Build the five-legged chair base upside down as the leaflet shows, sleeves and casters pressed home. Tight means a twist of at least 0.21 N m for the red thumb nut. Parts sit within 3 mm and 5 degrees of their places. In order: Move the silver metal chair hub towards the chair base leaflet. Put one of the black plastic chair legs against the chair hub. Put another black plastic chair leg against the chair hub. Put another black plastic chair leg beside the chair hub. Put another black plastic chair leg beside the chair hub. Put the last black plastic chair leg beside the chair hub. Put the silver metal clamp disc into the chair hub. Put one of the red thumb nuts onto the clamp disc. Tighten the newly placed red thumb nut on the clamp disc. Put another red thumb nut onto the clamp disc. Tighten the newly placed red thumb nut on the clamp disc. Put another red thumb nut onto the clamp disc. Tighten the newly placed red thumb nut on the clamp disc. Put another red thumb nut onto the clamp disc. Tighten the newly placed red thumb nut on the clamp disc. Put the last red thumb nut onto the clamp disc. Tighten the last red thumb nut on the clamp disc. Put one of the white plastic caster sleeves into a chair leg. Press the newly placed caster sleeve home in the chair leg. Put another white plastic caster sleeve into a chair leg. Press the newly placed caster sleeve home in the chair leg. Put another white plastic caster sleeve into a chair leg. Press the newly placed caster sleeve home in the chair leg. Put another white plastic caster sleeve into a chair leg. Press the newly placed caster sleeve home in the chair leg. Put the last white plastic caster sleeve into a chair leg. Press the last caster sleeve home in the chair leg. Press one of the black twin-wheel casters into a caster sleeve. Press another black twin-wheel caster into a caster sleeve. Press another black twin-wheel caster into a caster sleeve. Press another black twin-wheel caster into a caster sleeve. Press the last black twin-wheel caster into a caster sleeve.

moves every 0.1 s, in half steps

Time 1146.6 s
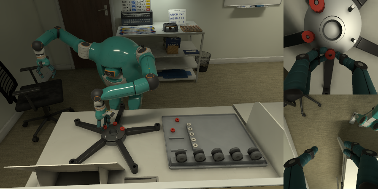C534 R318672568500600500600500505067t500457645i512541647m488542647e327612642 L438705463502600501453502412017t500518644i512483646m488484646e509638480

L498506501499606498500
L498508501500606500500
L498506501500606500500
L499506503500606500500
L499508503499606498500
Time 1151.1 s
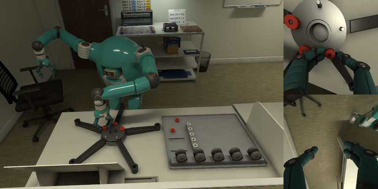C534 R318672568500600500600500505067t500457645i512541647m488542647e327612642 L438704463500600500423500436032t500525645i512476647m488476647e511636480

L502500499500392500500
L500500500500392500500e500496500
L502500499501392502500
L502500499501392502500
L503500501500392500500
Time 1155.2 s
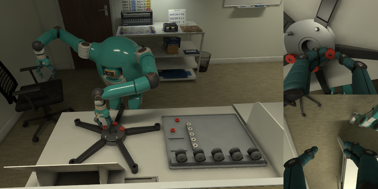C534 R318672568500600500600500505067t500457645i512541647m488542647e327612642 L438705464500600500408500540017t500518644i512483646m488484646e510636480

L502508499500606500500
L500508500500606500500
L499508498500604500500
L499508498499604498500e497496499
L500508500499606498500e497494499
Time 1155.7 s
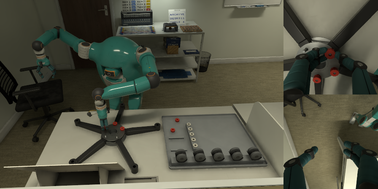C534 R319672568500600500600500505067t500457645i512541647m488542647e327612642 L439705464501600499484501599017t500518644i512483646m488484646e511636480

L500508500500606500500
L499508498500604500500
L500508500500606500500
L500508500502604499500
L500508500501604497500
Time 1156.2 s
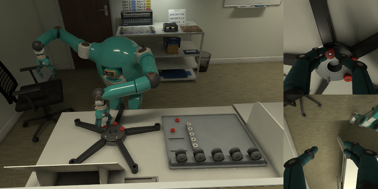C534 R318672568500600500600500505067t500457645i512541647m488542647e327612642 L439705464500600500574500568017t500518644i512483646m488484646e511635480

L500508500499598498500
L498508501500562500500
hold
L499508503502504499500
hold
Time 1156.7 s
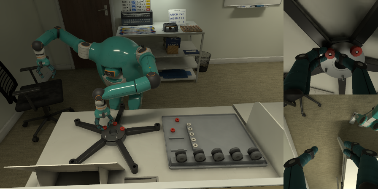C534 R318672568500600500600500505067t500457645i512541647m488542647e327612642 L439705463500600499593500535017t500518644i512483646m488484646e511636480

hold
L499504503500498500500t500481492i500516494m500514494
L498502501500496500500t500493498i500506499m500505499
L498500501502496499500t500501500i500499500m500499500
L498498501502490499500t500502500i500498500m500498500
L498498501500454500500t500502500i500497500m500497500e500492500
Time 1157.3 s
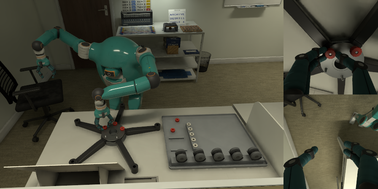C534 R318672568500600500600500505067t500457645i512541647m488542647e327612642 L439705463501600500592499539021t500520645i512482646m488482646e511636480

L498498501501418502500t500503500i500496500m500497500
L498500501501402502500
L500500500500398500500
L500500500500398500500i500498500m500497500
L498500501500398500500t500501500
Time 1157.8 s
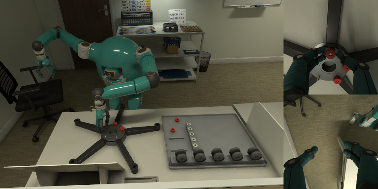C534 R318672568500600500600500505067t500457645i512541647m488542647e327612642 L439705464500600500538500593027t500523645i512478646m488479646e511635480

L498500501500400500500m500497500e500496500
L500500500501400502500t500501500i500499500
L499500498501398502500t500501500
L499502498500398500500
L499500498500398500500
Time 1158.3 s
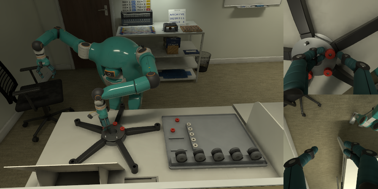C534 R318672568500600500600500505067t500457645i512541647m488542647e327612642 L438705464500600500437500578031t500525645i512476646m488476646e510635480

L500500500500400500500
L500500500500398500500e500494500
L500500500501398502500
L499500498501400502500
L499502498500400500500
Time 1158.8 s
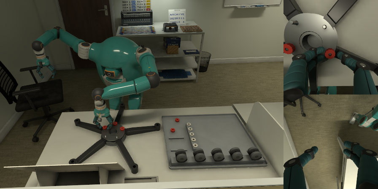C534 R318672568500600500600500505067t500457645i512541647m488542647e327612642 L438705463499600500400499494031t500525645i512476646m488476646e511635480

L499500498500398500500
L500500500500398500500
L502500499500398500500
L502500499501400502500e500494500
L502500499501400502500
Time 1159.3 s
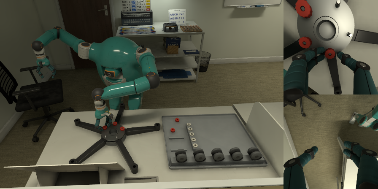C534 R318672568500600500600500505067t500457645i512541647m488542647e327612642 L438705463500600500448500414031t500525645i512476646m488476646e511635480

L500500500500398500500
L500500500500398500500
L500500500500398500500
L503500501501398502500
L503500501501398502500
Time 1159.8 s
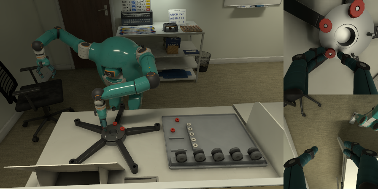C534 R318672568500600500600500505067t500457645i512541647m488542647e327612642 L439705463500600500541500409031t500525645i512476646m488476646e511636480

L500500500500398500500
L500500500500400500500e497492499
L501500502501400502500
L501500502501406502500
L500500500500440500500
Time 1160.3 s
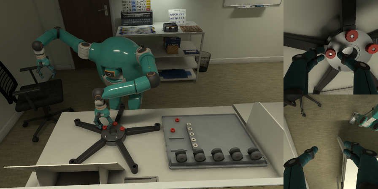C534 R318672568500600500600500505067t500457645i512541647m488542647e327612642 L439705463500600500598500479031t500525645i512476646m488476646e511635480

L499500498500480500500
hold
hold
Lt500496500i500504500m500504500
L500500500500502500500m500505500
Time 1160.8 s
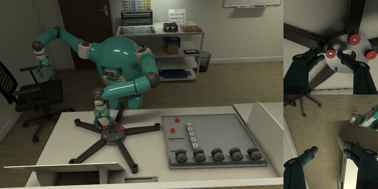C534 R318672568500600500600500505067t500457645i512541647m488542647e327612642 L439705463500600500599500488028t500523645i512478646m488478646e511635480

Lt500496500i500504500
L500500500500504500500t500496500i500504500m500505500
L500500500500506500500t500501500i500504500m500505500
L500500500500510500500i500504500m500505500
L500500500500524500500t500499500i500501500m500501500
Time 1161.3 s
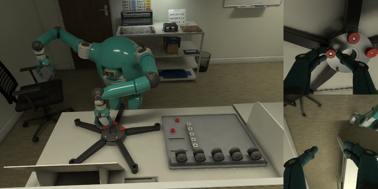C534 R318672568500600500600500505067t500457645i512541647m488542647e327612642 L439705463500600500598500481022t500522645i512482647m488483647e511635480

L500500500500542500500t500488496i500507497m500507497
L500502500499570498500t500478491i500515494m500514494
L500504500499592498500t500473487i500520491m500520491
L500504500500602500500
L500504500500604500500i500520492
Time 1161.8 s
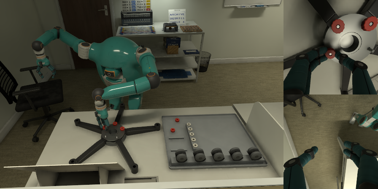C534 R318672568500600500600500505067t500457645i512541647m488542647e327612642 L439705463500600500557500418017t500518644i512483646m488485646e511636480

L500504500499606498500e496496500
L500506500499606498500
L500508500499604498500
L500508500499604498500
L500508500499606498500
